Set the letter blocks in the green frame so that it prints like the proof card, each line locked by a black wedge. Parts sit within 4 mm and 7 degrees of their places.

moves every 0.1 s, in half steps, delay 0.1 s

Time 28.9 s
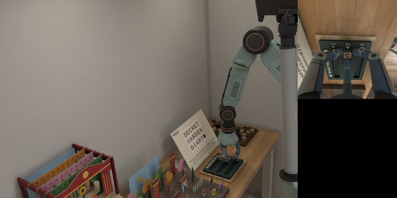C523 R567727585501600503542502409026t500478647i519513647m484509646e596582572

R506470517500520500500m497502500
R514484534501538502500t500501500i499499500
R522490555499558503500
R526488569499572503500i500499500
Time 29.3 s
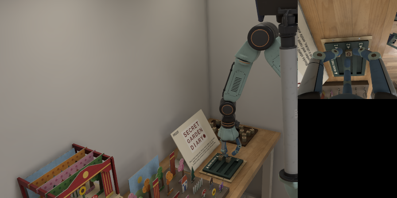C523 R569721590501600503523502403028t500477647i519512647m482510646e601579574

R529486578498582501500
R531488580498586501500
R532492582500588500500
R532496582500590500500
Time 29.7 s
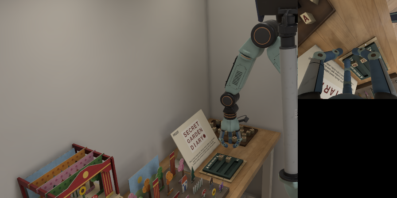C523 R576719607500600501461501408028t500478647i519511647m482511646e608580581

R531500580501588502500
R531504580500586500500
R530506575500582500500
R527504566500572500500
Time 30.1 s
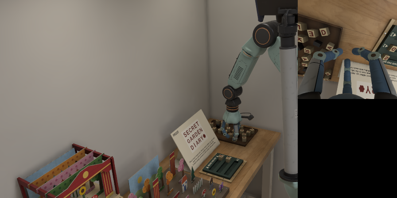C523 R583719624500600500413500451028t500478647i519511647m482511646e611583589

R521504548500554500500
R512502530500534500500
R504502514500516500500
R501502506502506499500
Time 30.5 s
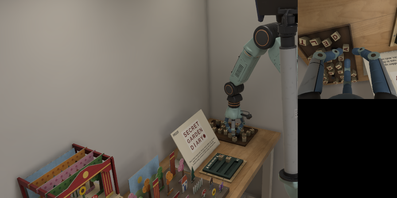C523 R586720634500600499401500485028t500478647i519511647m482511646e613585592

hold
hold
hold
hold
hold
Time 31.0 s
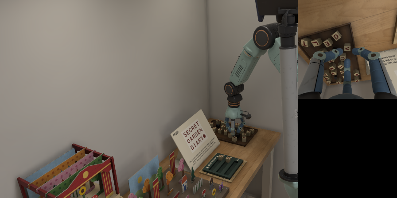C523 R587720634500600500401500486028t500478647i519511647m482511646e613585592

R500514500
R500528500
R498534501500498500500
R500532500
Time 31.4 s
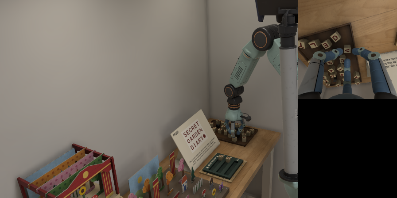C523 R586725634500600500401500485028t500478647i519511647m482511646e611588595

R500524500
R500516500
R500508500
hold
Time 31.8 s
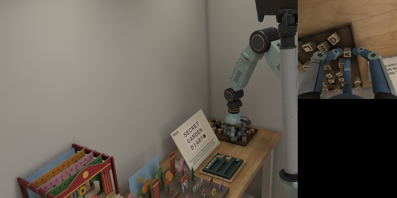C523 R586728634500600500401500485028t500478647i519511647m482511646e610591597

hold
Rt500505500i495497500m504498500
hold
Rt500505500i495497500
Rt500500499i500500499m504498500
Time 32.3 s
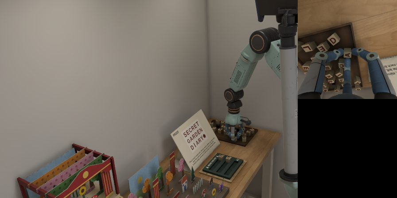C523 R586728634500600500401500485021t500481647i517510648m485509646e610591597

Rt500499499m504498500
Rm504498500
Rm504498500
Rt500502499i498498499m501499499
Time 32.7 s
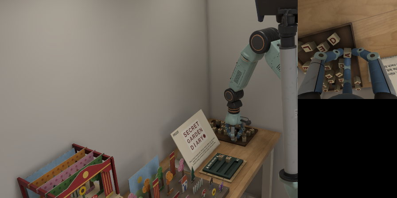C523 R586728634500600500401500485020t500480646i517511647m489507647e610591597

Rt500505498i494496497m504497497
Rt500503499i495497498m502499498
Ri496498499
Ri497498499
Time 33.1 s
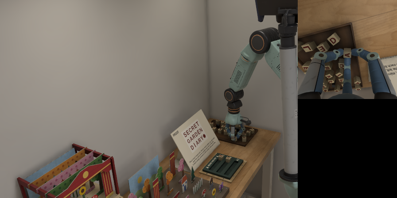C523 R586728634500600500401500485017t500481646i516510646m490506645e610591597

hold
hold
R500490500
R499478498
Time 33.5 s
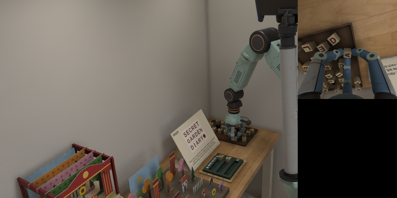C523 R586728634500600500401500485017t500481646i516510646m490506645e610590596

R499468498
R498462497500498500500t500503499i497497498
R493472481500482500500
R486484462500462500500
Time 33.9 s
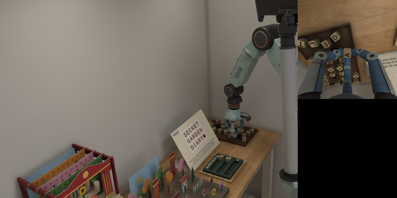C523 R586721632500600500402500480017t500481646i516510646m489506645e612586592

R476488442500442500500i496497498
R469488427500426500500t500503499
R465490416499416498500t500504499m503499499
R464494412499412498500
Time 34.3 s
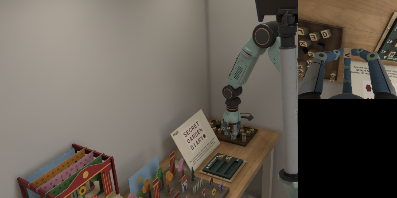C523 R580719618501600501425501434017t500481646i516510646m490506645e609581584

R461496411500412500500i496496498
R463500410500412500500
R463504410499412498500
R464508414499414498500
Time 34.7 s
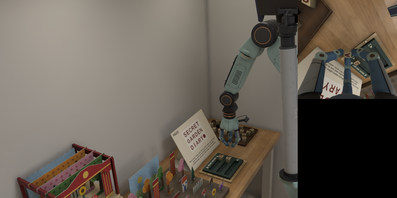C523 R571718598501600502483502402017t500482646i516510646m490506646e604578575

R467510419499420498500
R472510428499428498500
R479508447499448498500
R486506466498466501500
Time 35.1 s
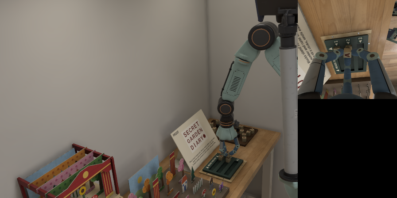C523 R565720583502600502534502406017t500482646i516510646m490506646e598579569

R492502484498482501500
R499500494
R499500498
hold
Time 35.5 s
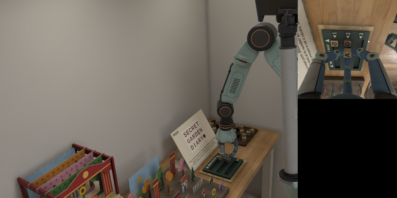C523 R564721581501600502542501409017t500482646i516510646m490506646e598579568

hold
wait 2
R500510500
R500518500499498503500
R498520501
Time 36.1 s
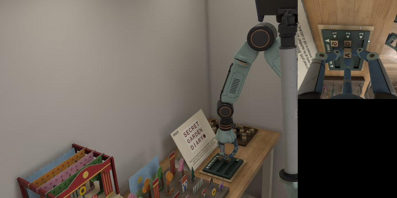C523 R564722581501600502542501409017t500482646i516510646m490506646e596580569

R500514500500500500500
R500512500
R500512500
R501512502
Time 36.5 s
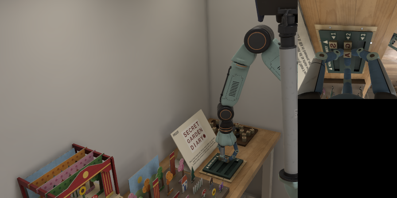C523 R564725581501600501542501409017t500482646i516510646m490506646e594582570

R501510502
R502508503
R502504503
R502502503t500504498i495497498m502498499
